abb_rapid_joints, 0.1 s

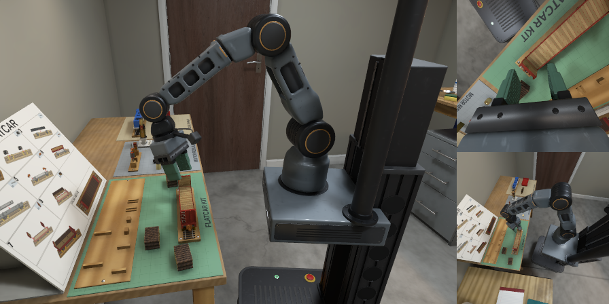R joints -12 22 105 9 69 27, 435 108 87, -30 8 -95, 33 94 -3, 47. Torso joints 462. Base. Camera 274 815 477, 3 -91 -42, -100 -4 1
MoveAbsJ [-12.2,22.1,105.2,8.6,69.0,27.5], vmax, fine, tool0;
g_MoveTo 47.5;
Set_torso [462.4];
Set_base [0.0,0.0,0.0];

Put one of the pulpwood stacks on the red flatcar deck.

MoveAbsJ [-3.3,26.5,102.3,21.8,74.2,29.8], vmax, fine, tool0;
g_MoveTo 46.5;
